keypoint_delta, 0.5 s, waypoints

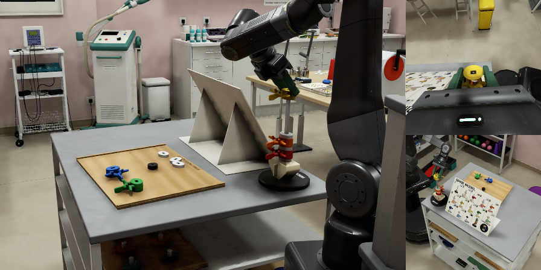R 237 251 1276, 58 76 28, 43 0 -90, 46. Base. Camera 528, 0 29 96, 100 0 0

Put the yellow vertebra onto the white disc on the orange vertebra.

R500542500504501491495501509
